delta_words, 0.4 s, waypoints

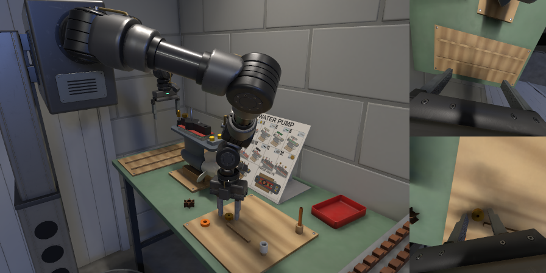R 59 538 762, 0 100 0, 90 0 -43, 44. L -197 347 1312, 0 100 0, -82 0 -57, 110. Base. Camera 560, -1 34 94, 100 3 0

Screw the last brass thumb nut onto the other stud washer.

R down 5 tipaway 0 L right 0 B500500500
